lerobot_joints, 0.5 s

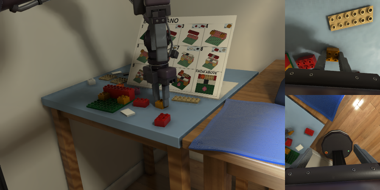R joints 4 -3 -42 99 2 -105 41, 373 45 1011, 0 0 -100, 0 -100 0, 110. L joints 41 43 -91 65 -42 -16 -35, 397 307 780, 0 0 -100, 64 -77 0, 30. Torso joints 945. Base. Camera 314 -541 1129, 2 94 -35, 99 -6 -9
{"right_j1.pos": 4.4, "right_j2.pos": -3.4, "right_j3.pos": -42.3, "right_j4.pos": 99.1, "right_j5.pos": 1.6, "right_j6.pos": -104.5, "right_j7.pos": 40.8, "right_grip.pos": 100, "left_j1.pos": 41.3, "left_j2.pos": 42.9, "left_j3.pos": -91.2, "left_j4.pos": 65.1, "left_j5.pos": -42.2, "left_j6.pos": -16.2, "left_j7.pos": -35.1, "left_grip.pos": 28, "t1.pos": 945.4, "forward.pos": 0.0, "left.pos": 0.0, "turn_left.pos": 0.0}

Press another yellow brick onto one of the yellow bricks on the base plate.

{"right_j1.pos": 4.3, "right_j2.pos": -3.3, "right_j3.pos": -42.4, "right_j4.pos": 99.2, "right_j5.pos": 1.6, "right_j6.pos": -104.6, "right_j7.pos": 40.9, "right_grip.pos": 100, "left_j1.pos": 41.3, "left_j2.pos": 51.7, "left_j3.pos": -89.5, "left_j4.pos": 78.0, "left_j5.pos": -44.7, "left_j6.pos": -19.6, "left_j7.pos": -30.3, "left_grip.pos": 0, "t1.pos": 945.4, "forward.pos": 0.0, "left.pos": 0.0, "turn_left.pos": 0.0}
